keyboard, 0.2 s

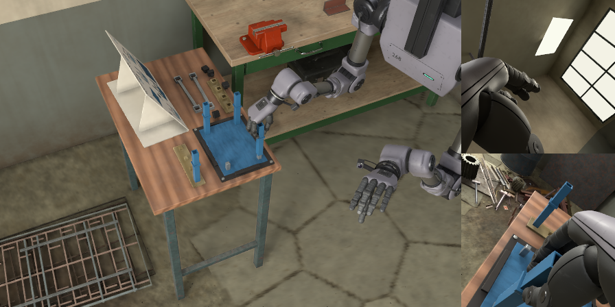R 115 1419 1297, 0 100 -5, -91 -2 -41, 14, tips 14 30 124, 22 59 125, 5 59 125, -12 43 56, -28 40 51. L 323 1089 731, -42 43 -80, 32 90 31, 96, tips 15 12 123, 26 -105 124, 5 -106 125, -16 -106 122, -40 -102 103. Base. Camera 1569, 1 76 65, 100 -1 0

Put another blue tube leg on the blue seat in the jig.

R> d2 f22 w1 x14
